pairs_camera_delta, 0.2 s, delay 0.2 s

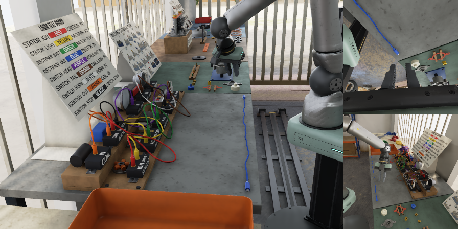R 246 -168 1389, 32 62 72, -83 -18 53, 20. Base. Camera 527, -5 -92 -39

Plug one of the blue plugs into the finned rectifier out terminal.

position x=+37 y=+41 z=+19 rotation rx=+9.1 ry=-9.1 rz=-9.5 | base forward=+0 left=+0 turn_left=+0.0
